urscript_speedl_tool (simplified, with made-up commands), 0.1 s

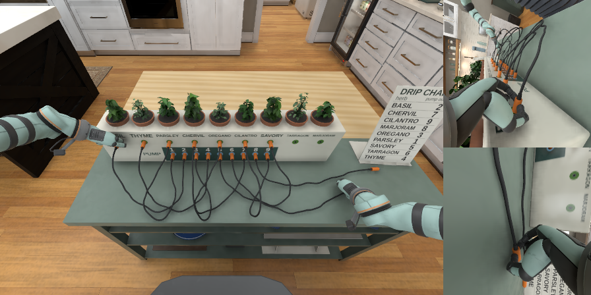R 457 629 335, 59 76 26, -39 -1 92, 3, tips 15 29 90, 15 50 91, 5 37 53. L -365 521 459, 7 88 47, -99 0 14, 1, tips 17 -30 89, 16 -49 91, 5 -38 52. Base. Head 0 45. Camera 1411, 0 76 65, 100 0 0

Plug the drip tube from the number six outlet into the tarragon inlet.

right: speedl(in_tool([-0.049, 0.017, -0.083, -0.09, 0.01, -0.15]), a=5)
right: rq_move(255)
right: set_thumb([0.000, 0.000, 0.000])
right: set_index([0.000, 0.000, 0.000])
right: set_middle([0.000, 0.000, 0.000])
left: speedl(in_tool([0.011, -0.006, -0.010, 0.00, 0.00, 0.00]), a=5)
left: rq_move(255)
left: set_thumb([0.003, 0.066, 0.037])
left: set_index([-0.007, -0.060, 0.045])
left: set_middle([0.000, 0.000, 0.000])
set_base([0.000, 0.000, 0.00])
set_head([0.00, 0.00])
